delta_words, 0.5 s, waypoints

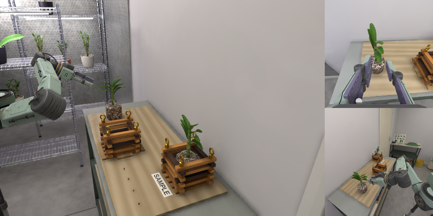R -382 390 1176, 80 53 27, 32 0 -95, 32. Base. Camera 1454, 1 41 91, 100 -2 0

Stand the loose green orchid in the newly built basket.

R right 65 down 6 near 62 tipnear 2 ccw 46 tipleft 3 B500500500
